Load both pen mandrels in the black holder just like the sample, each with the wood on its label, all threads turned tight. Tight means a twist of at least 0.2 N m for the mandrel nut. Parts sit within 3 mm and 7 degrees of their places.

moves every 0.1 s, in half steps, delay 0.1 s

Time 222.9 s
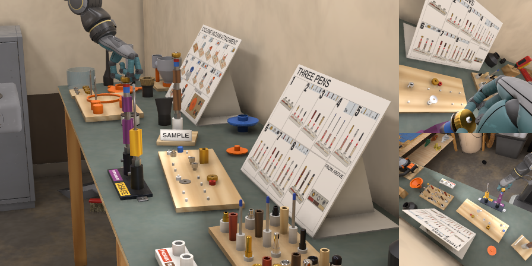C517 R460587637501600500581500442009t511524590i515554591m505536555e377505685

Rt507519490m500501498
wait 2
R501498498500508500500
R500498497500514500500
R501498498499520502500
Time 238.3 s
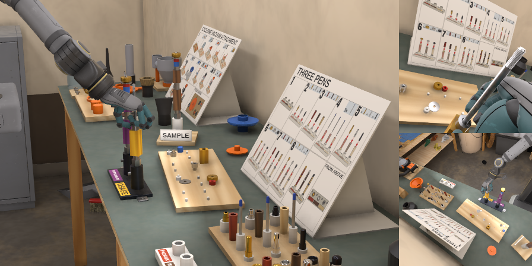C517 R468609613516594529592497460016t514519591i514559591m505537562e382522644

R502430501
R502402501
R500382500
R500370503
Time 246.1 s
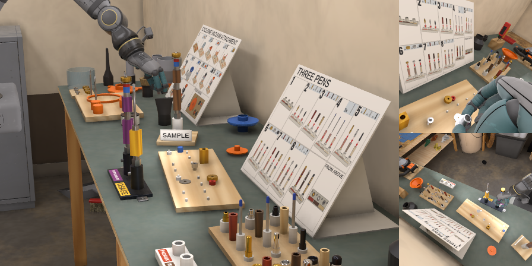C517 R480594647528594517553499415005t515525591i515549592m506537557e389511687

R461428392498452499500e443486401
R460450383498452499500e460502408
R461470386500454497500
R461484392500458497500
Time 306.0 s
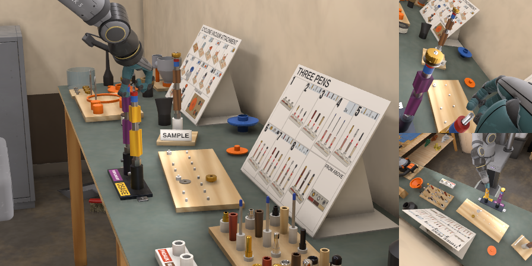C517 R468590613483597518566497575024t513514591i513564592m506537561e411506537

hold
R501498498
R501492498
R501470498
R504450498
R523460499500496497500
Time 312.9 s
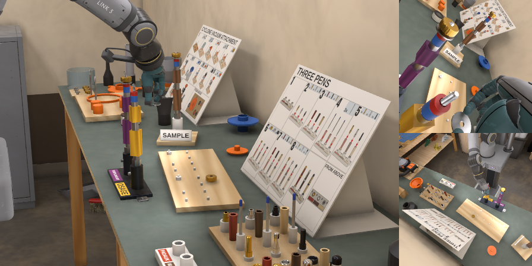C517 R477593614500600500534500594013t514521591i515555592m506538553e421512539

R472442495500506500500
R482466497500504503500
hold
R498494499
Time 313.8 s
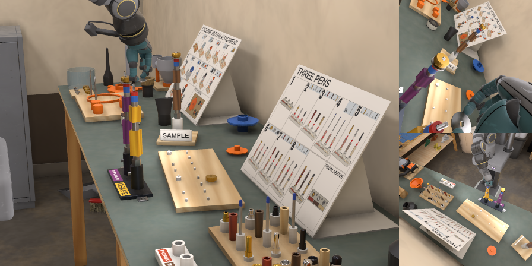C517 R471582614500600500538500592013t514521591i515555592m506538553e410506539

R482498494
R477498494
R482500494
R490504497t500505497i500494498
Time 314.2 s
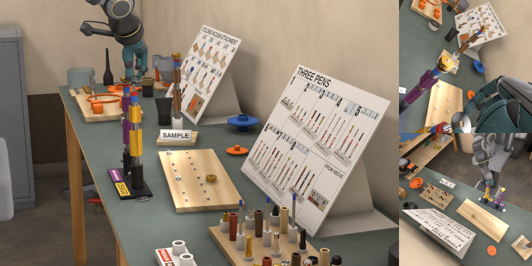C517 R468581613500600500538500592013t514521591i515555592m506538553e407505539

R496506499
R498510499
R501512498
R501510498
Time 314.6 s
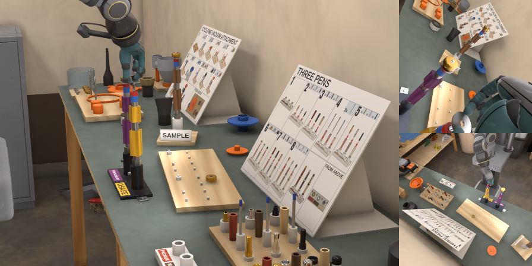C517 R467583613500600500538500593012t514522591i514555593m506538553e406505540

hold
hold
hold
R501508498
R501516498
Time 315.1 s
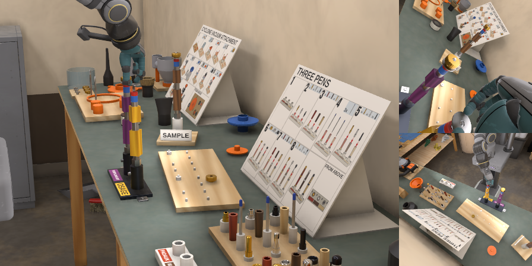C517 R467584613500600500538500592012t514522591i514555593m506538553e407505539

R501520498
R500518500
hold
hold
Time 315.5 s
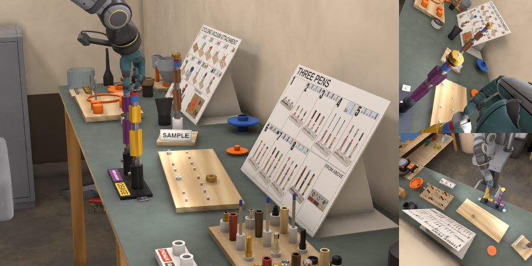C517 R467587613500600500538500593012t514522591i514555593m506538553e409505539

hold
R501500498
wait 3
Rt500503499i501494498
Rt500501499i500498499
Rt500499500i500501500
Rt500498500i500502500
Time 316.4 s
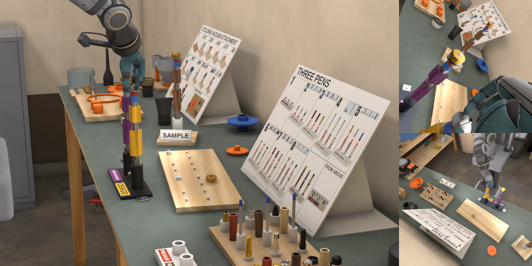C517 R467587613500600500538500593012t514522591i514556593m506538553e409506539

Rt500497500i500503500
Rt499494500i499507499m500499503
Rt499492501i499508499m500500505
Rt499495500m500500505
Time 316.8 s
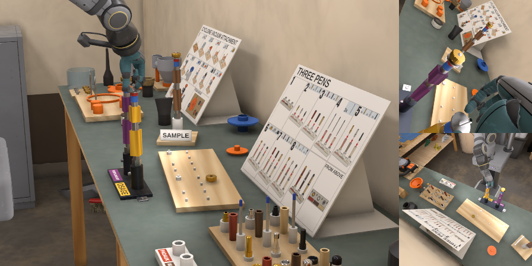C517 R467587613500600500538500593019t514517591i514561592m506537554e409506539

Rm500500505
Rm500500504
Rm500499504
hold
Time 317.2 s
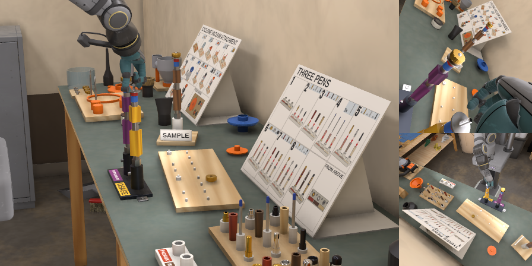C517 R467587613500600500538500593025t513513591i513565592m506537561e409506539

R501494498
R503470500
R508452499i500499500
R534472500500502500500t500501500
R562516502
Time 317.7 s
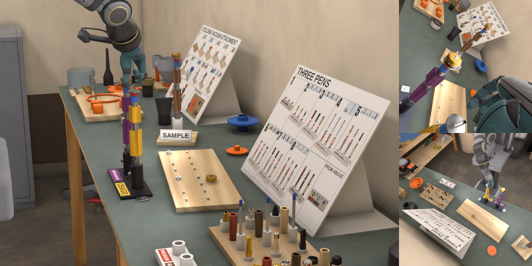C517 R467584613500600500538500592024t513514591i513565592m506536562e407505539

R585566504500504500500
R593596504500506500500
R593610504
R591614503501506498500
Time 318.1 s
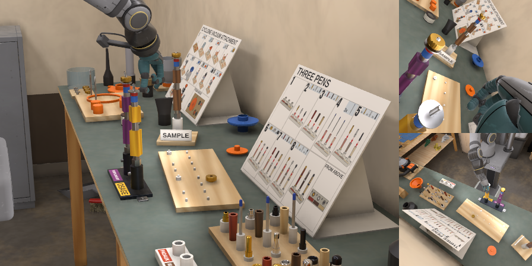C517 R479590613499600500540500592023t513514591i513564592m506536562e419511540

R591616503501506498500
R592616502500508497500
R591616503
R589614502500506497500
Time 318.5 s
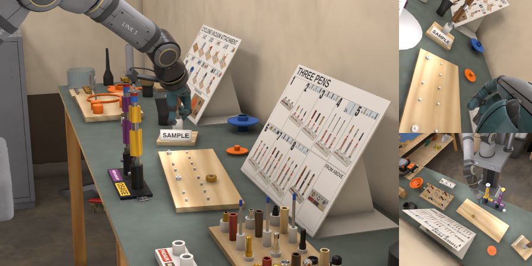C517 R496611614499600500543500590023t513514591i513564592m506536562e438528544

R577608503501506498500
R563600501501506498500
R542582500
R526566499
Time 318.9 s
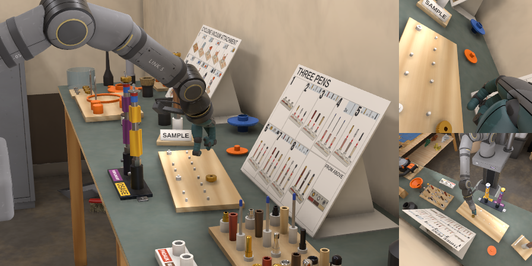C517 R507627615499600500546500589023t513514591i513564592m506536562e445541548

R513540499
hold
hold
hold
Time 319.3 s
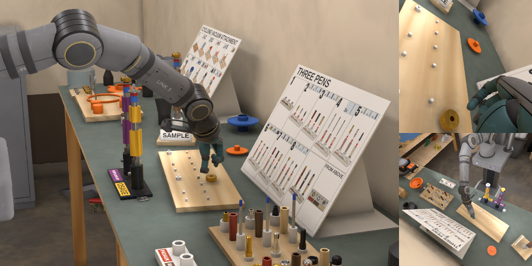C517 R511636615500600500546500589023t513514591i513564592m506536562e447549549

hold
R501516508
R503532520
R503542520
R501538513
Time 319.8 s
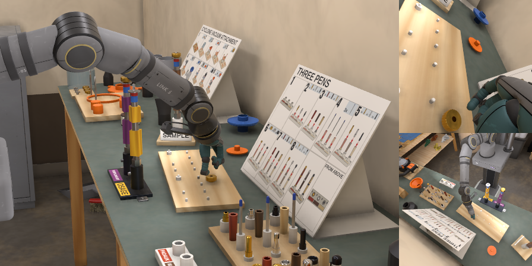C517 R511638616500600500546500589023t513514591i513564592m506536562e448551550

R500524503
R500512500
hold
Rt500502500i500497500
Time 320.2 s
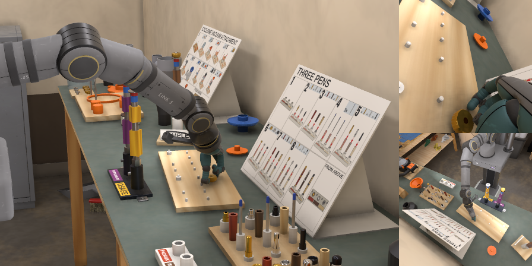C517 R511643618500600500546500589023t513514591i513564592m506536562e448556552

Rt501504500i501495500
Ri501495500
Ri501495500
Rt500502500i500495500
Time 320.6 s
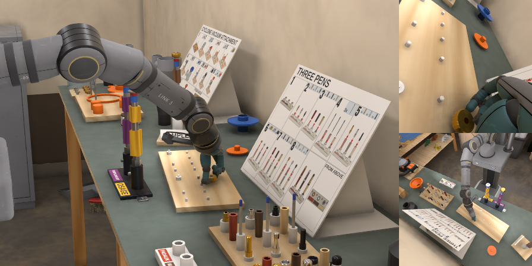C517 R511643618500600500546500589018t514517591i514560592m506536562e448556552

Rt500503500i500495500
Rt500503500i500495500
Rt500501500i500499500
Rt500501499i501498498m500500499
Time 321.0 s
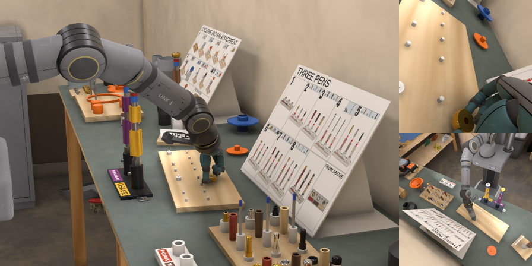C517 R511643618500600500546500589013t514520591i514555592m506536562e448556552

Rt500502499i501497498m500500497
Rt500503499i500496499
Ri500496499m500500497
Rm500500497
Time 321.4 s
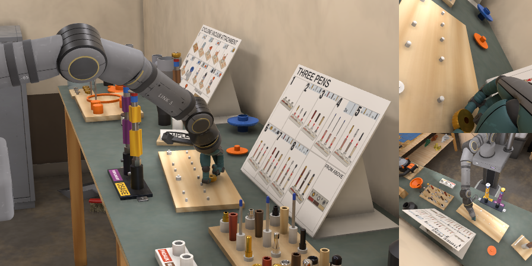C517 R511643618500600500546500589012t514521591i514555592m506536560e448556552

hold
Rm500500498
hold
hold
R498474499
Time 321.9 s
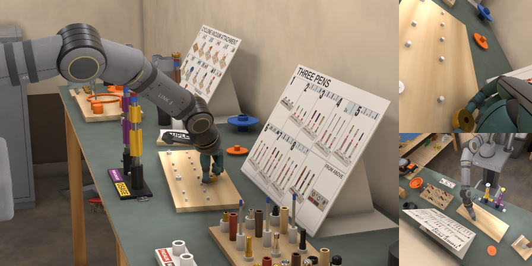C517 R511643618500600500546500589012t514521591i514555592m506536557e448556552

R496448499
R487416498
R476400495
R465388495
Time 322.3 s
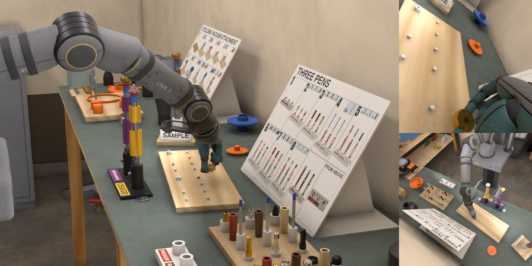C517 R510635618500600500546500589012t514521591i514555592m506536557e447550551

R456382493
R449380496
R447382495
R446382493499498502500
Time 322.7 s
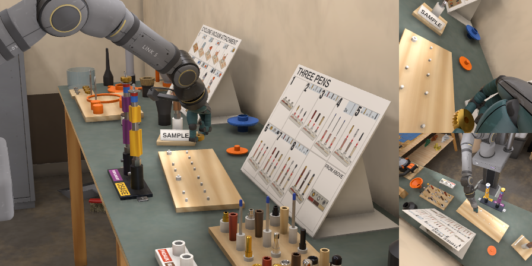C517 R503615617501600500547499588012t514521591i514555592m506536557e441534548

R446382493
R441384493
R434390493
R423402492
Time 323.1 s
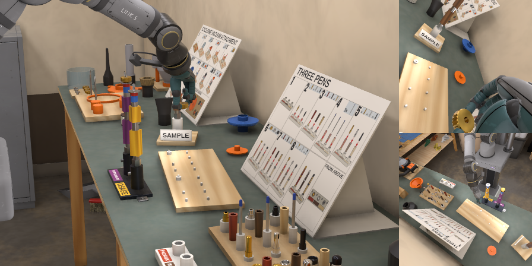C517 R493596616501600500546500589012t514521591i514555592m506536557e431520545

R413418492499498502500
R408440491
R414460490
R427478492
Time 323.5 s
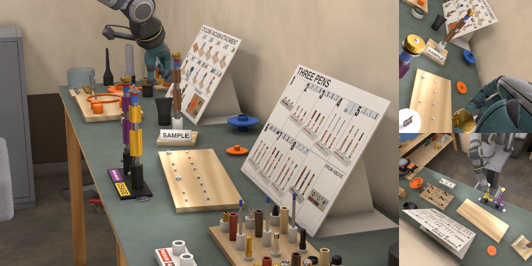C517 R479583615501600500545500589012t514521591i514555592m506536557e416509542

R444488492
R466496496
R483498496
hold
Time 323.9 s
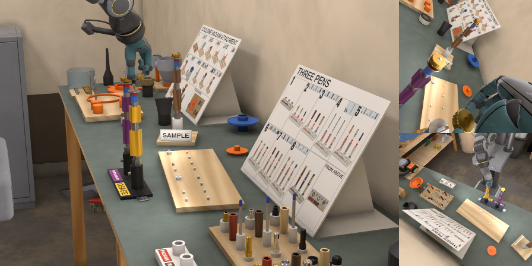C517 R470581614500600500545500589012t514521591i514555592m506536557e406505542

hold
hold
R492500497
R486500492
R486504492
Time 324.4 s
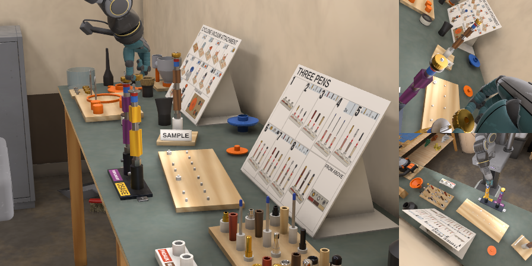C517 R469581614500600500545500589012t514521591i514555592m506536557e405504542

R492506494
R498510496
R501512498
R501510498
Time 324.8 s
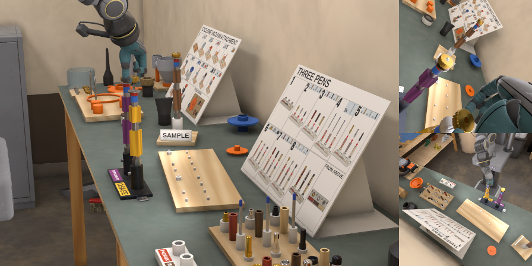C517 R468583613500600500545500589012t514521591i514555592m506536557e404504542

hold
hold
hold
R501504498
R501510498
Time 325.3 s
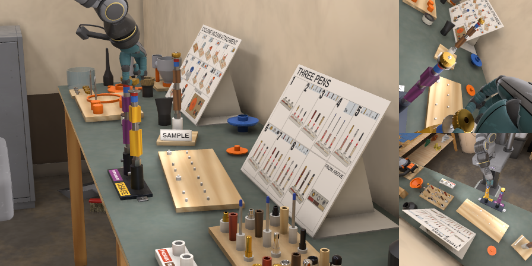C517 R468583613500600500545500589012t514521591i514555592m506536557e404504542

R500514500
R500514500
hold
R501504498i500497499m500501499
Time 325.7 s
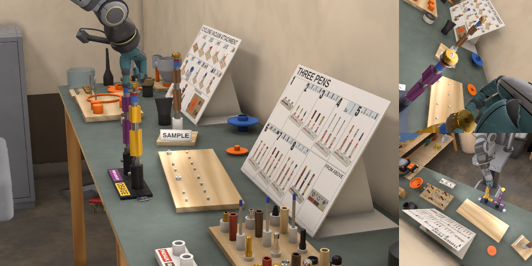C517 R467586613500600500545500589012t514521591i514555592m506536557e405504542

Rt500501500i500499500m500500499
Rt500499500i500501500m500499500
Rt500498500i500501500m500499501
Rt500497500i500502500
Rt500497500i500503500
Rt499496500i499506500m500500501
Rt499498500m500500503
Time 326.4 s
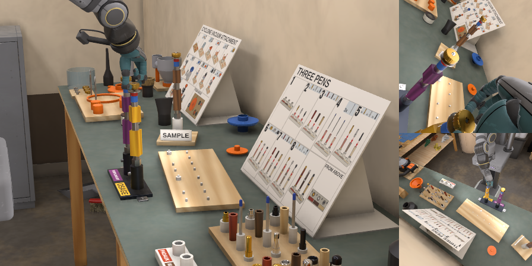C517 R467586613500600500545500589016t514518591i514557592m506536557e406504542

Rm500501504
Ri500501499m500501504
Rt500501499
hold
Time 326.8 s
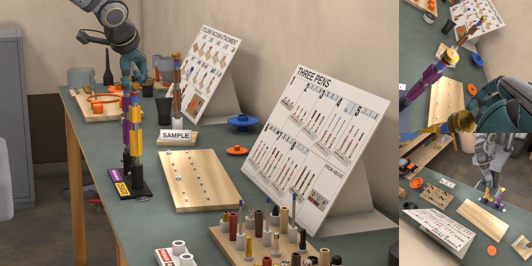C517 R468586613500600500545500589020t513516591i514562592m506536560e406504542

hold
R472498495502496501500
R455496488m499500501
R491496471501494498500
R547498465500494500500
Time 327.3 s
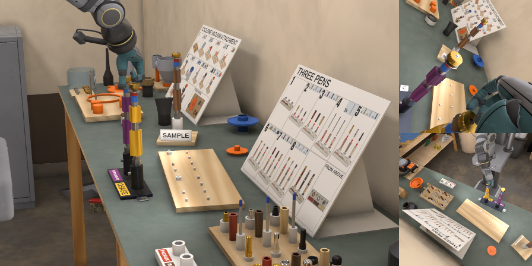C517 R463586612500600500544500590020t513517590i514562591m505537562e401503542

R579500492500492500500
R570502525i499495499
R501502557500494500500
R438500559500494500500i500499500
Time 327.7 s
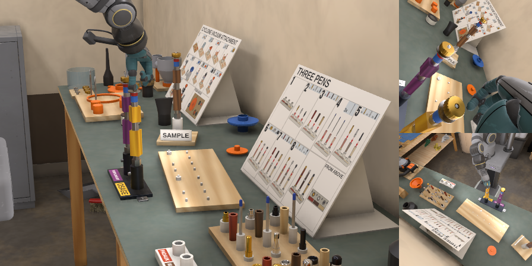C517 R472585610500600500541500591020t513517590i514563591m505537562e410506540

R418498513501494498500
R430498470500494500500t506502500
R497500449498494499500t508504499
R564502445500494500500t503501500
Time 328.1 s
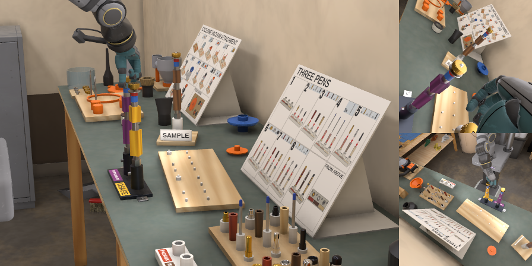C517 R463585615500600501537499593020t511516591i514561591m505537562e404504541

R585502487500494500500t501500500
R568502529500496500500
R494502557499494502500
R435500554500494500500
